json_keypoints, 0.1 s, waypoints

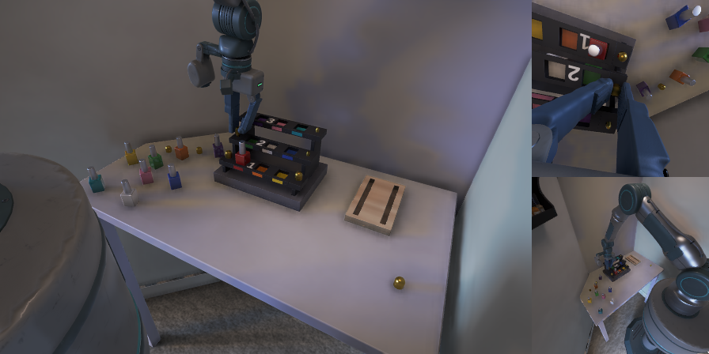R 608 11 118, 0 9 -100, 8 99 9, 14. Camera 7 -354 475, 73 35 -59, 42 -91 -1
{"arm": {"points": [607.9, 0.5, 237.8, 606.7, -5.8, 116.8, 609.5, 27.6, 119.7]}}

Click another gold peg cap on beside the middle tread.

{"arm": {"points": [607.6, 0.7, 228.7, 607.0, 1.1, 108.3, 608.7, 21.0, 110.0]}}
